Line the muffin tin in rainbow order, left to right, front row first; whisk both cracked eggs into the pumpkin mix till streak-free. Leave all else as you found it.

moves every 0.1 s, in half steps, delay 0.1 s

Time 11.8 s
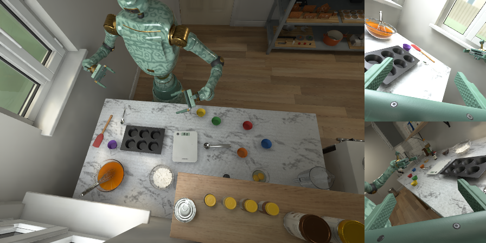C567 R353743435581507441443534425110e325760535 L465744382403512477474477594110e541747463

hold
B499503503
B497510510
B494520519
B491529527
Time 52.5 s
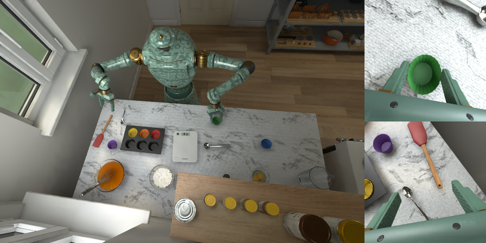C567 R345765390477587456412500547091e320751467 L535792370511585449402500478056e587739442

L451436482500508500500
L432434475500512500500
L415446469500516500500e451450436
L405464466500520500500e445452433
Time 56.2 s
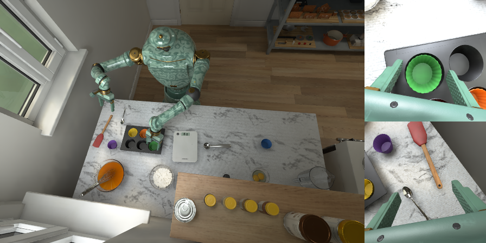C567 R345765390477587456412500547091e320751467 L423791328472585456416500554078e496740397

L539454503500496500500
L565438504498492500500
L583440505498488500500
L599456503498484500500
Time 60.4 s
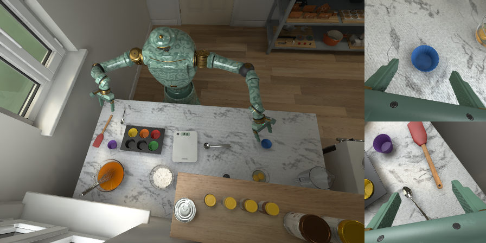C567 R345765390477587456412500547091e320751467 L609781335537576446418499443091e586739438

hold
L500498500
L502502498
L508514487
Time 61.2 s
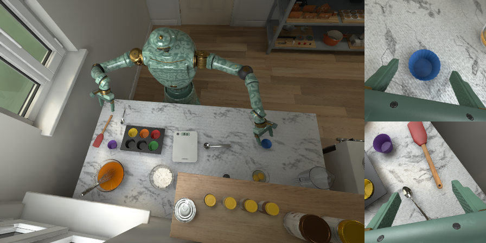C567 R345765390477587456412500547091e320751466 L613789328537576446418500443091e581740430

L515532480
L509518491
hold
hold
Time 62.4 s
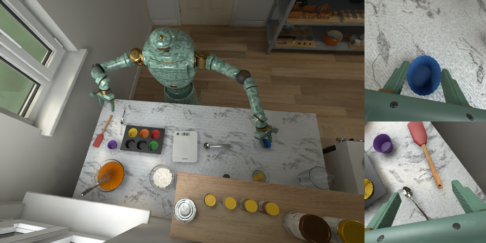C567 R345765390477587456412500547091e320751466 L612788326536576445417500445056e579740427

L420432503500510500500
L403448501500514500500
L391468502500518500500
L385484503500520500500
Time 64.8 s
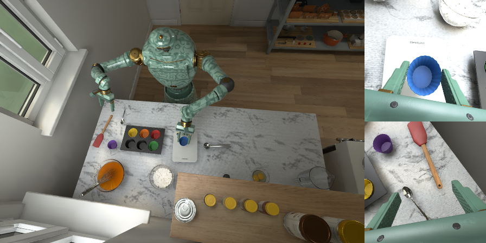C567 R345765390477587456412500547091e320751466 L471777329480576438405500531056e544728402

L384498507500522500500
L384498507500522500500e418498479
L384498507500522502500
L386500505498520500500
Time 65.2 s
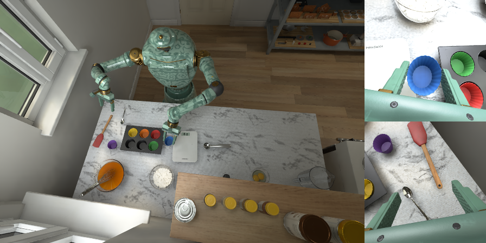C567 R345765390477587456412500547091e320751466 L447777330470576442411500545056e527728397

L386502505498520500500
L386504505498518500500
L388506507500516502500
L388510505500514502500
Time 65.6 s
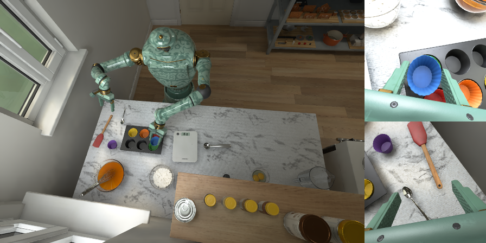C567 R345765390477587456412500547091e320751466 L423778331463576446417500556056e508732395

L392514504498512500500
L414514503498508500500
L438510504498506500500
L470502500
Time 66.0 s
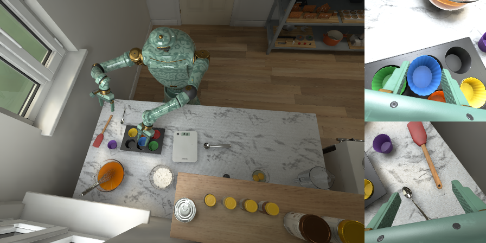C567 R345765390477587456412500547091e320751466 L404781332460576449422500562056e489737399

L490500501
L500498500
hold
hold
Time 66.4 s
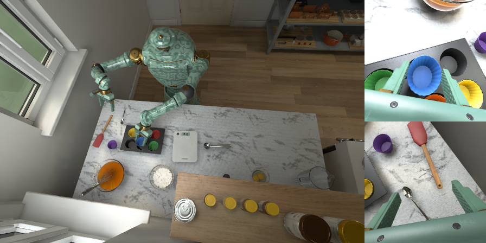C567 R345765390477587456412500547091e320751466 L403781332459575449422500562056e487738400

L497512494
L492526489
L492532489
L497530494
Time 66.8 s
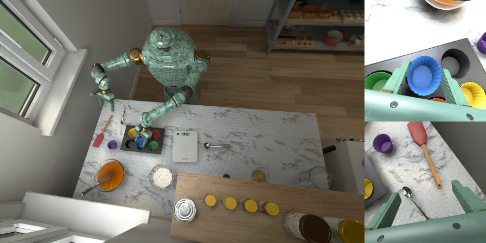C567 R345765390477587456412500547091e320751467 L402786330459576449422500562056e484741401

L500528498
R502500498 L502524500500500500522
R501510480498496500500 L500514502
R504520457496490503500e504506485 L502500502
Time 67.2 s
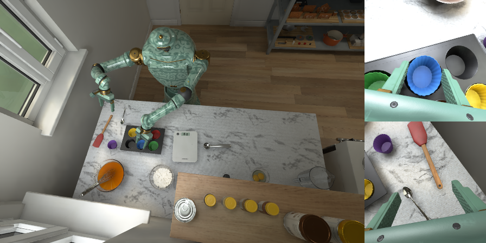C567 R345765389477586455411500546091e320751466 L402791330459575449422500562078e483744401

R507530434494484503500e507506477 L506470503
R508536420492478503500e512514468 L513438504500498500500
R509540412490474503500 L519408508
R511538412488472504500 L524392511502498500500
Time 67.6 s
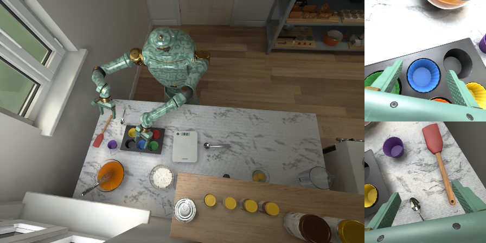C567 R347773373483584449405500532091e323755459 L404780331460575448421500562078e487737400

R510532410488472504500 L528386512
R510528408490476503500 L534388514502496500500
R510520406492482501500 L551402519502492500500
R510512410494488501500 L574422525504488499500
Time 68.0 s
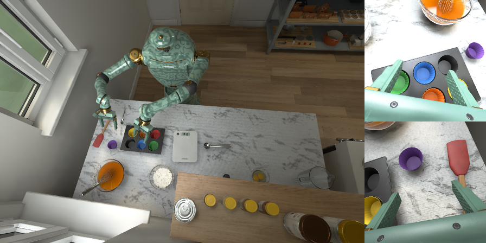C567 R349779354491581441401500516091e329760449 L411758334461576448419500559078e495723400

R508506426496492501500e530494452 L597450532506482499500
R507502449 L610476536508480497500
R503498475 L614494539508478497500
L614500537508476497500
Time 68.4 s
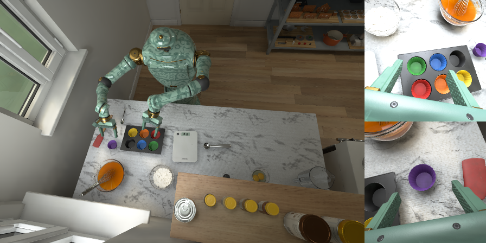C567 R350781343493580440401500512091e334759441 L432751340469578446412498548078e515714400

R498498500498500502500 L616502537508476497500
L614502539508476497500
L614504539508476497500
L616504539510476497500
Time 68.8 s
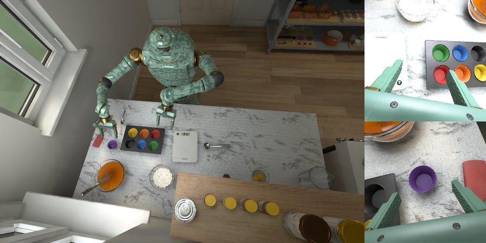C567 R350781342492579440401500512091e334759441 L456751348480581445405498532078e535710405

L616504539510478497500
L616502539508478497500e580488544
L614504539508476497500e579492548
L614504539508478497500
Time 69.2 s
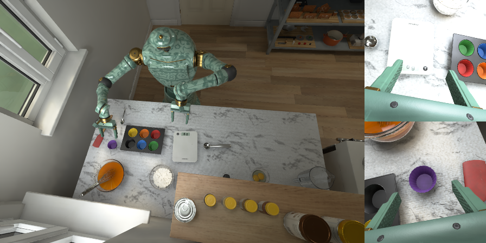C567 R350780342492579440401500512091e334759441 L480752356489584447401498516078e553709414

L614508539508480497500
L616510539506482497500
L614514539506484497500
L608516536506486497500
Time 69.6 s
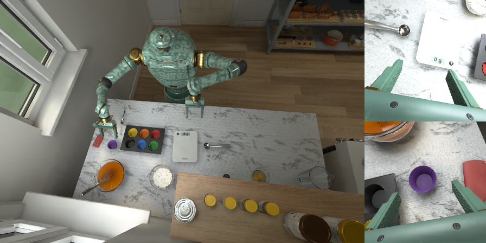C567 R350780342492579440401500512091e334759441 L503753364497586449400499503078e569713425

R500498500 L589516531504490497500
L565512522504494497500
L536508513
hold
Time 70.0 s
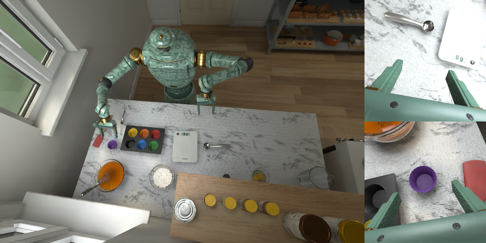C567 R350780342492579440401500512091e334759441 L517756369500587451400499499078e578719433

hold
hold
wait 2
R500498502 L502498500
hold
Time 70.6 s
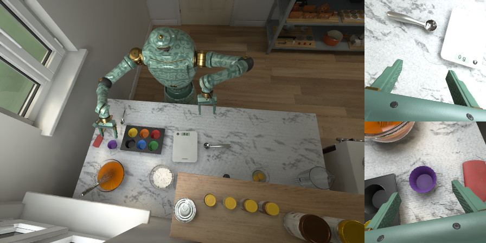C567 R350780342492579440401500512091e334759441 L517756368501587451400500498078e578719433

R500496502
hold
R500498502
R500502500
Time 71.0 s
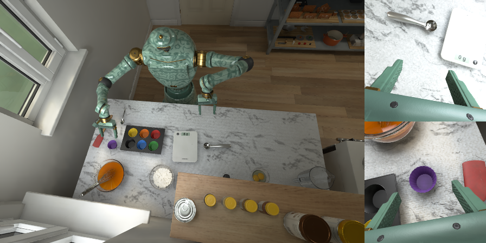C567 R350780342492579440401500512091e334759441 L517756368501587451400500498078e578719434

R500516486
R502530469
R504546457
R502552455e525510475
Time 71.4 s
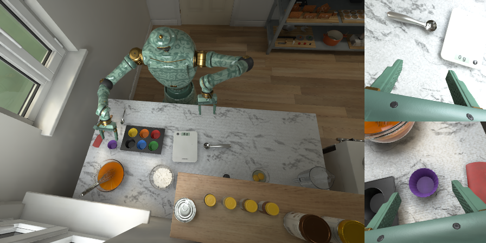C567 R350786337492579440401500512091e337761438 L517756368501587451400500498078e578719434

R499546464e519506479
R499532476
R501518490
R500506498
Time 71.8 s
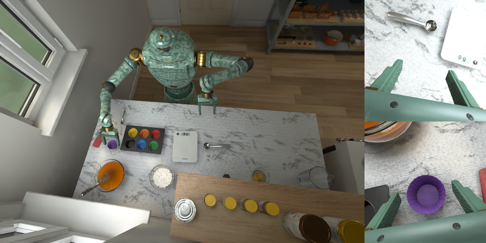C567 R351794331492579440401500512091e341763434 L517756368501587451400500498078e578719434

hold
R498498502500500500464
L500500502
hold
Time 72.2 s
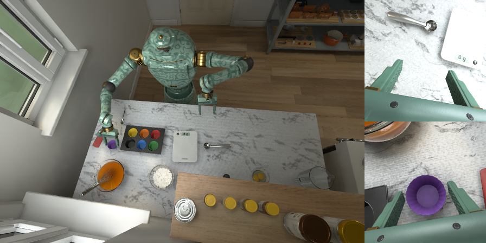C567 R350794331492579440401500512064e341763434 L517756368501587451400500498078e578719434

hold
R500496500
R502476500
R510452501
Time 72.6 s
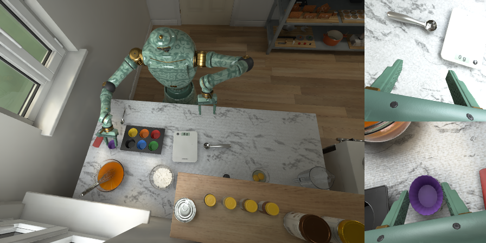C567 R350792331492579440401500512056e341762434 L517756368501587451400500498078e578719434

R531434506
R553436507500498500500e503464490
R576456508500496500500e506468487
R590480510e512480486
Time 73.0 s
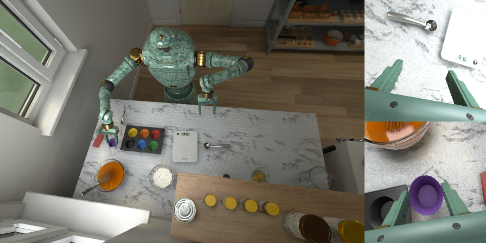C567 R360780332493579439401500511056e341755432 L517756369501587451400500498078e578719434

R596496511500498500500e516484484
R592502512500498498500e518486482
R574506508e516488484
R553508507500498500500e513488488
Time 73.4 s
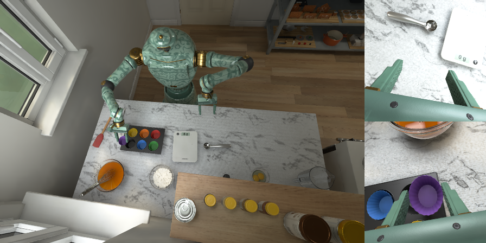C567 R379781334494579439401500510056e345753428 L518756368501587451400500498078e578719434

R527504505e505490495
R510500503
hold
hold
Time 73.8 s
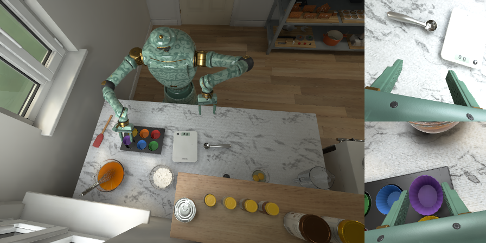C567 R382782335494579439400500509056e345751427 L517756368501587451400500498078e578719434

R505510493
R509522489
R509532489
R503530494
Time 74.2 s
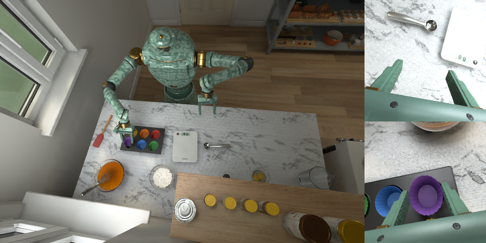C567 R383786333494579439400500509056e347753426 L518756368501587451400500498078e578719434

R502528498
R502524500500500500522
R500514502
hold
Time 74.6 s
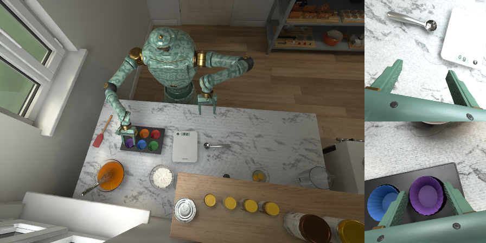C567 R384791333494579439400500509078e348756426 L517756368501587451400500498078e578719434

hold
R500492502
R500468502
R501438504
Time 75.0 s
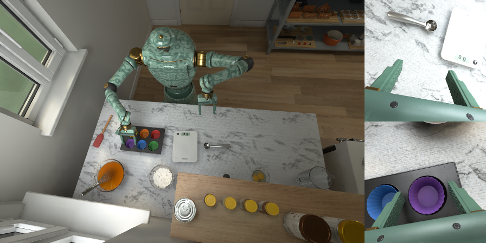C567 R384788333494579439400500509078e348755426 L517756368501587451400500498078e578719434

R502410512
R503398520
R503410526
R503434524
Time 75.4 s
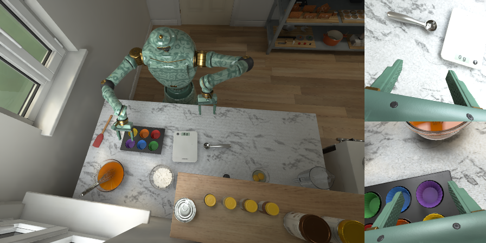C567 R384770336494579439400500509078e346745426 L518756369501587451400500498078e578719434

R502466514
hold
hold
hold
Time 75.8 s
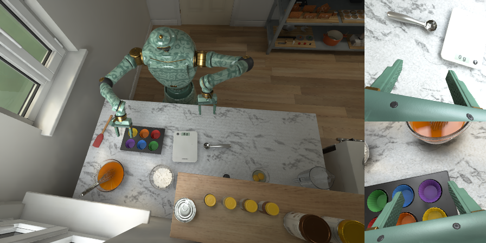C567 R384766338494579439400500509078e346742427 L517756368501587451400500498078e578719434

R498498502
B500501501
B502503505
B504506511
B506509517
B508512523
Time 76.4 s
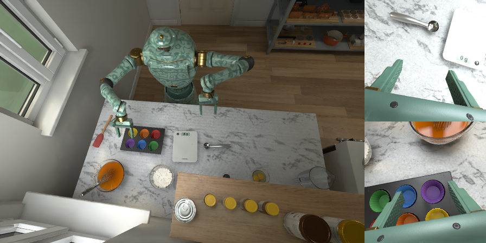C567 R389766335495579439400500507078e350742422 L522756369502587451400500496078e582719435

B510515528
B512518533
B514521539
B515523543
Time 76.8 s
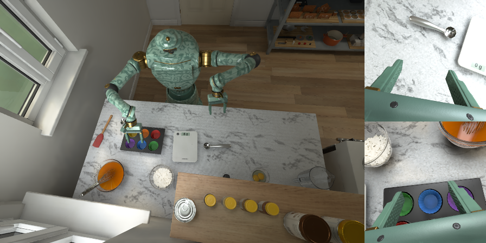C567 R410766324501579439400500499078e365742407 L539756369506587452401500488078e595719442

R502498502 B516526548
B518528551
B519530555
B520532558
